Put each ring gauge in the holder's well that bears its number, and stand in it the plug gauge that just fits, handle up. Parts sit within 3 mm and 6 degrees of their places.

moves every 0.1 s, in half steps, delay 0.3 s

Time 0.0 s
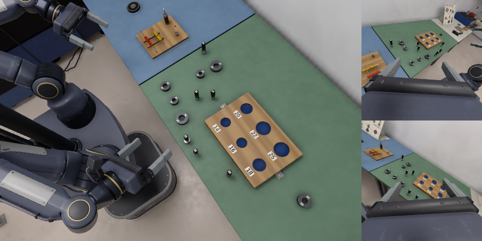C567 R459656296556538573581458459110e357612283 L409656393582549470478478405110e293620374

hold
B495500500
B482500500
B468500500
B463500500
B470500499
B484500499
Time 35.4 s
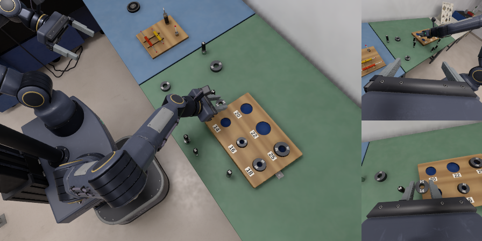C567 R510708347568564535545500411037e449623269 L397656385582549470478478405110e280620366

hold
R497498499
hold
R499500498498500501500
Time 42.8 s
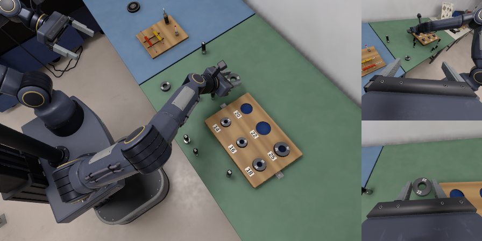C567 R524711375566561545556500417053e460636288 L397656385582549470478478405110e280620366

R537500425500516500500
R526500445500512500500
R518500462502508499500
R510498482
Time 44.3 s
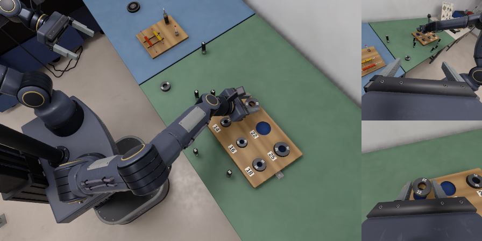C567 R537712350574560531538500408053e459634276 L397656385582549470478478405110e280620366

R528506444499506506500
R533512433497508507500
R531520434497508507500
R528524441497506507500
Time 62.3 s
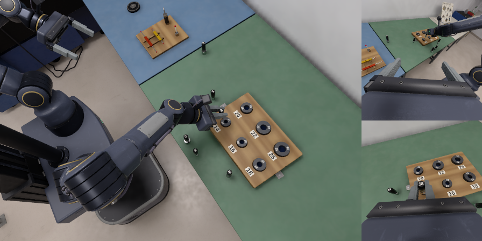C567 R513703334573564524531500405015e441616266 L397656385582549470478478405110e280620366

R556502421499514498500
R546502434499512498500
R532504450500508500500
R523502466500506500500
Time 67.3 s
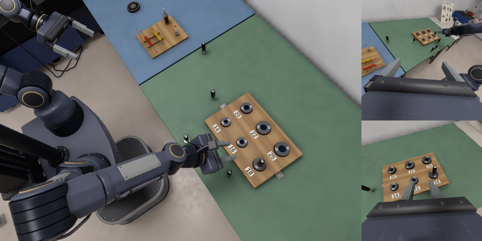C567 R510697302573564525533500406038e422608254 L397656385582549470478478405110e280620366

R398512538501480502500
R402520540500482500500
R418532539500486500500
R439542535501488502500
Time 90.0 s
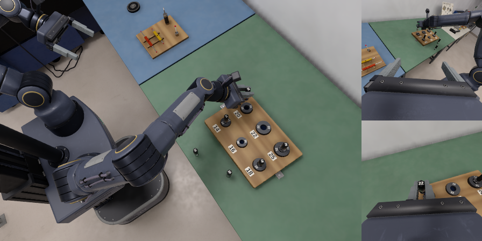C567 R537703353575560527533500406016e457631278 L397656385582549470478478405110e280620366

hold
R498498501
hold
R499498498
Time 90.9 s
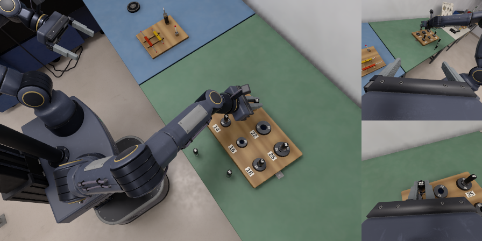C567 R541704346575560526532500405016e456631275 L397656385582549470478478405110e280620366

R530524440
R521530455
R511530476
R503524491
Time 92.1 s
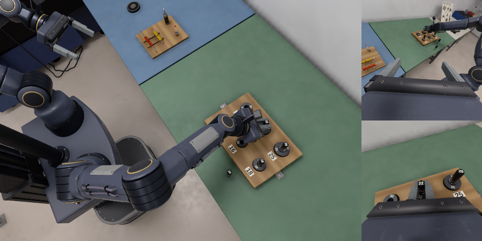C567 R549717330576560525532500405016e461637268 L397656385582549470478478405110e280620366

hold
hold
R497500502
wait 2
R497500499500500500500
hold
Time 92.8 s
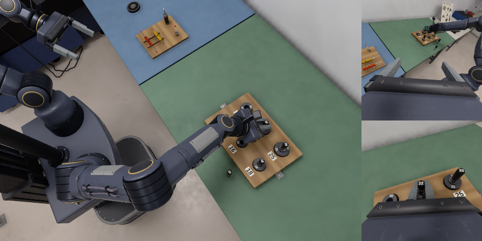C567 R549717331576560525531500405016e461638268 L397656385582549470478478405110e280620366

R497500499500500500515
hold
hold
hold
R499494498
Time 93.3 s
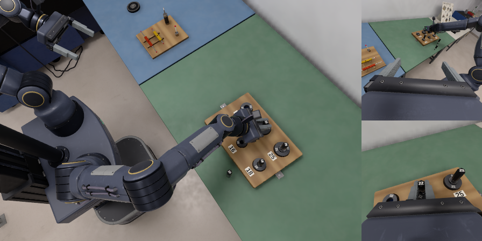C567 R549717331576560525531500405016e461638268 L397656385582549470478478405110e280620366

R499476498
R499456498500504500508
R495432496500510500500
R491420489500514500500
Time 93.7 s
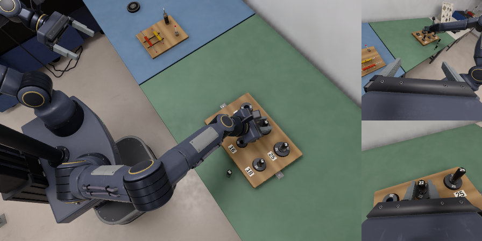C567 R549717331576560525531500405031e460637268 L397656385582549470478478405110e280620366

R482426483499516503500
R473444473499518503500
R453470454499522503500
R432490437501528502500
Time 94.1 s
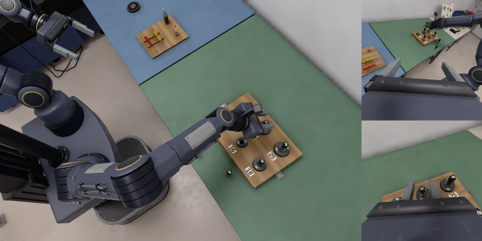C567 R548703329577560519524500403039e454628269 L397656385582549470478478405110e280620366

R421498427501532502500
R416500423499534503500
R416502419499534503500
R415506417499534503500
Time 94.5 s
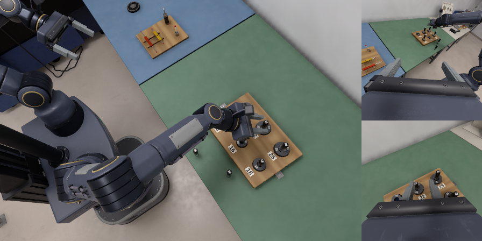C567 R539698321578562508510501400039e447621266 L397656385582549470478478405110e280620366

R418514418499534503500
R424524421499530503500
R442538430499524503500
R465546446499518503500
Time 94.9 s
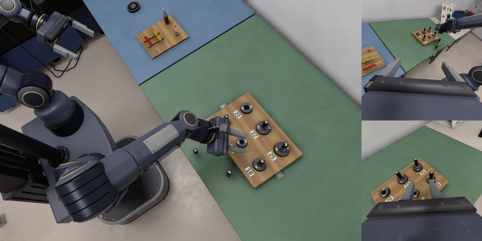C567 R521698304577563489486501401039e436614262 L397656385582549470478478405110e280620366

R487546465499512503500e527518497
R501536483
R505522492500502500500
hold
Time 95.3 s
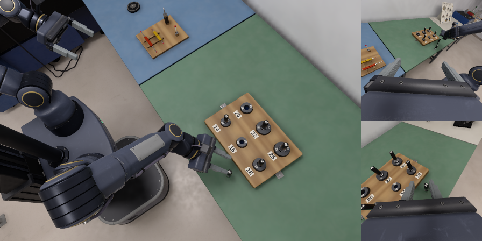C567 R509705290573564476468501405039e433612261 L397656385582549470478478405110e280620366

hold
hold
hold
R503514498
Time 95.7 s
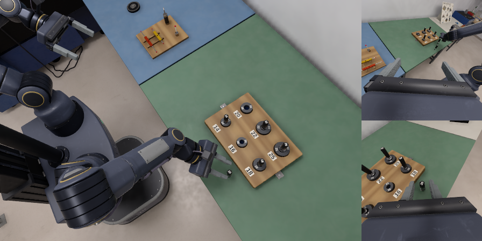C567 R510711288572564474466500406039e437615260 L397656385582549470478478405110e280620366

R511530495
R516540495
R516542495500502500500
R510534493
R508522495
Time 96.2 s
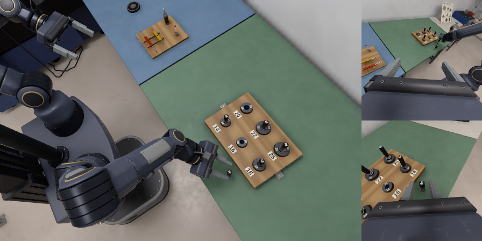C567 R511714288572564474466500406039e440617261 L397656385582549470478478405110e280620366

hold
hold
hold
R497500499500500500462
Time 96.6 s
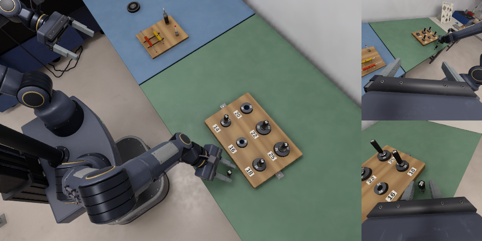C567 R514721286572564473465500406039e446621262 L397656385582549470478478405110e280620366

hold
hold
hold
hold
hold
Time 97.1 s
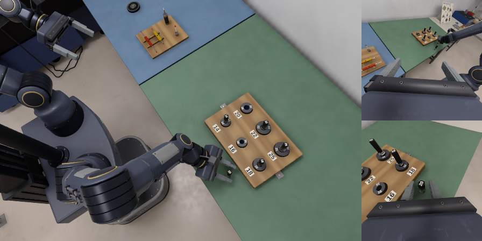C567 R514721286572564473465500406033e446622262 L397656385582549470478478405110e280620366

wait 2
R499480503500498500500
R502460506500496500500
R506442520500492500500
R511434536500490500500
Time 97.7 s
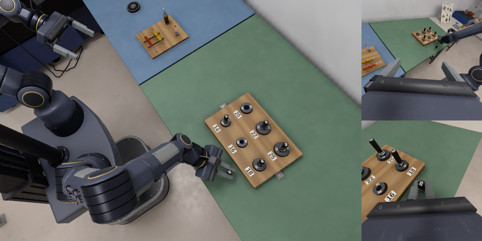C567 R514721286572564473465500406016e446622262 L397656385582549470478478405110e280620366

R519438562500484500500
R526450583499480498500
R532466596499478498500
R533478602500476500500
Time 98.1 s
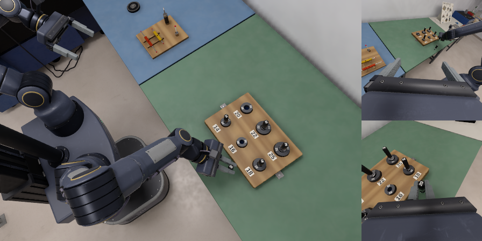C567 R515711291573565477470500405016e440616261 L397656385582549470478478405110e280620366

R533488602502474499500
R532492601502474499500
R530496593502478499500
R524500580500482500500
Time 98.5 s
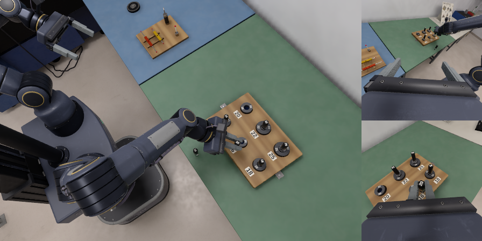C567 R523703313576565490487499401016e444618268 L397656385582549470478478405110e280620366

R517502558500488500500
R511500538502492499500
R505498518
R501498504
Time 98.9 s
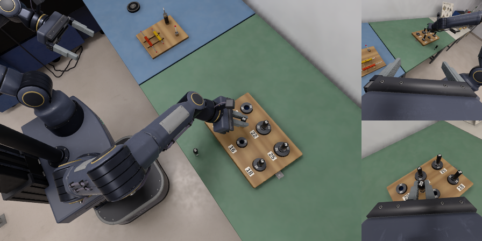C567 R528703330576565501501500400016e449622273 L397656385582549470478478405110e280620366

R497498499500498500500
hold
R499498498
R501500502
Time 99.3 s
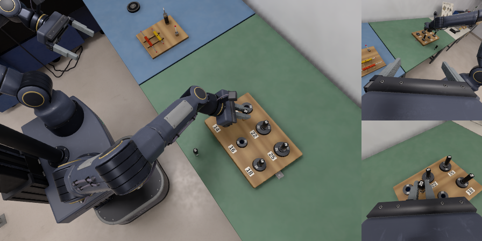C567 R530703335577564504505500400016e451624276 L397656385582549470478478405110e280620366

R506502520
R511506543500498500500
R519514562499494498500
R520524568499492498500
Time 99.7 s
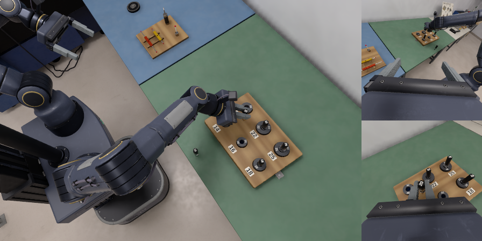C567 R530703336576564504506500400016e452625277 L397656385582549470478478405110e280620366

R516532554500494500500
R509534532502496499500e523534521
R502526511
R498522501
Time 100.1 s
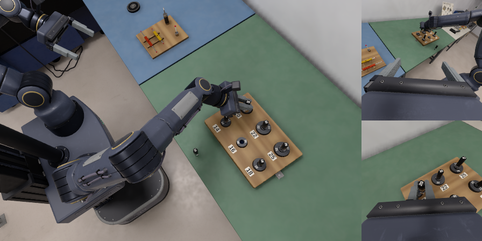C567 R534707347576564506509499400016e456630284 L397656385582549470478478405110e280620366

R497518499
R499518498
R499516498
R499512498
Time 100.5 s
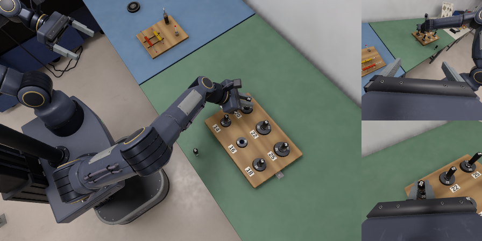C567 R535714351576564508511500401016e460636287 L397656385582549470478478405110e280620366

R497508499
hold
hold
R497500499501500502515
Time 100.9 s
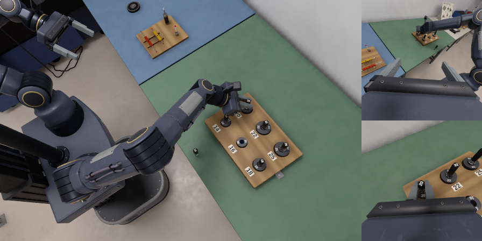C567 R536717351576564508511500401016e461637288 L397656385582549470478478405110e280620366

hold
hold
hold
hold
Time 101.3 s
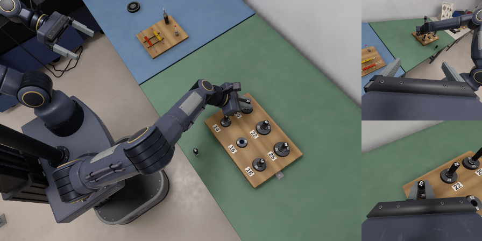C567 R535717351576564508511500401016e461637288 L397656385582549470478478405110e280620366

R499498498
R499486498
R499466498
R496440498500496500508
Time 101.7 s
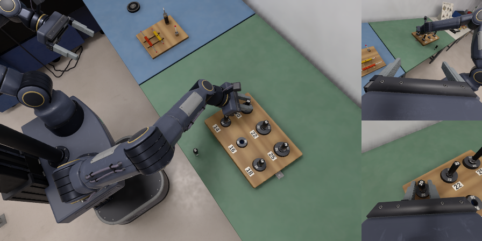C567 R535717351576564508511500401031e461637288 L397656385582549470478478405110e280620366

R494418494498494501500
R485420488498492501500
R476436482500492500500
R458462465500490500500
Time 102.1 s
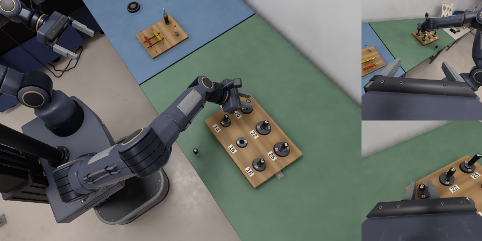C567 R535707351576565510513500401031e457632284 L397656385582549470478478405110e280620366

R434484447499488503500
R417496432499486503500
R410500428499484503500
R407500427499482503500
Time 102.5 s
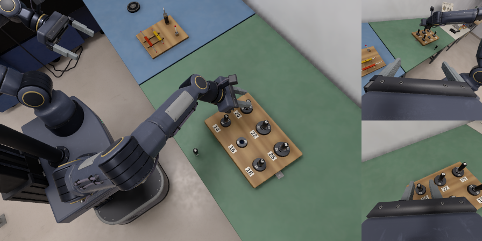C567 R526698344574565515520500402039e449623275 L397656385582549470478478405110e280620366

R411500429499482503500
R409502426499482503500
R410506428499484503500
R410512428499484503500
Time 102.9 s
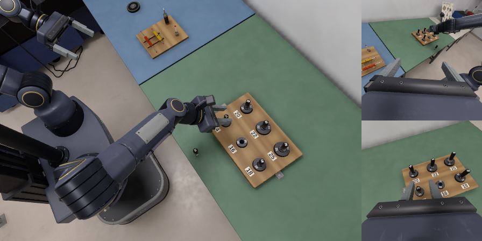C567 R510697331571566523531500405039e438615264 L397656385582549470478478405110e280620366

R415518429499486503500
R425528437499488503500
R444538451499490503500
R463546465499492503500
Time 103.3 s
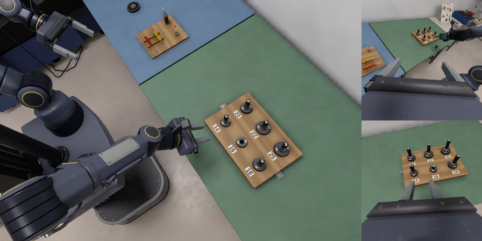C567 R489699314567567532543500410039e413605254 L397656385582549470478478405110e280620366

R485544484
R498534497
R503518501
R500506500
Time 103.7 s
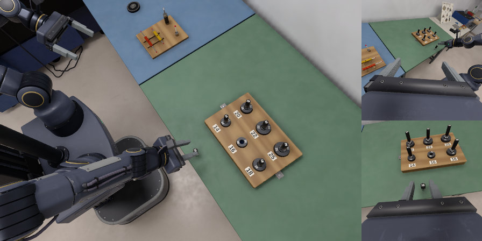C567 R480707307564568535548500412039e409604253 L397656385582549470478478405110e280620366

hold
hold
hold
hold
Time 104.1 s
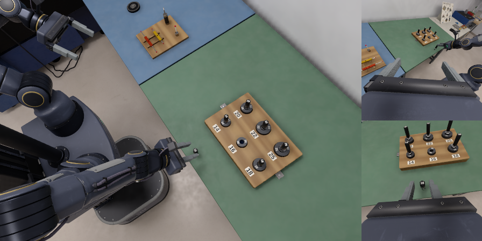C567 R481711307564568535548500412039e414606253 L397656385582549470478478405110e280620366

R502498499
R503498498
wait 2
R504516502500498500500
R509532506
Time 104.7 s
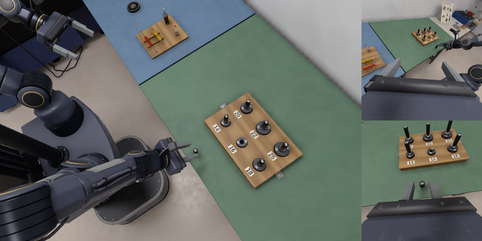C567 R481710307564568535548500412039e414606253 L397656385582549470478478405110e280620366

R514542507
R514540507
R512534507
R508522505
